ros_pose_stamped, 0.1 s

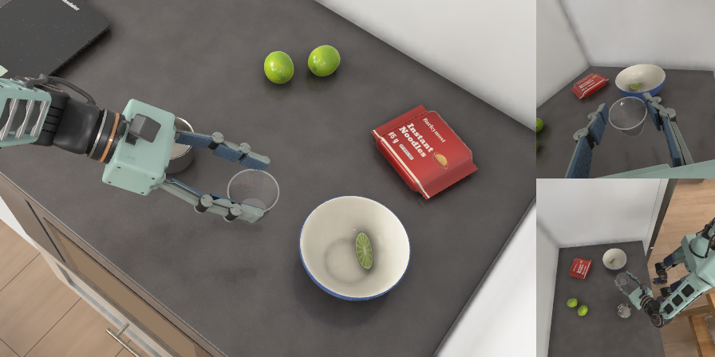R 518 140 109, 47 -78 -42, -85 -53 3, 65. Camera 195 -100 857, 41 27 -87, 61 -79 5
pose: {position: {x: 0.5179, y: 0.1404, z: 0.1094}, orientation: {x: 0.740, y: -0.401, z: 0.466, w: 0.273}}
gripper: {position: 0.0653}

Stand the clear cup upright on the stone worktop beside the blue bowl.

pose: {position: {x: 0.5165, y: 0.1431, z: 0.0849}, orientation: {x: 0.736, y: -0.412, z: 0.469, w: 0.263}}
gripper: {position: 0.0608}
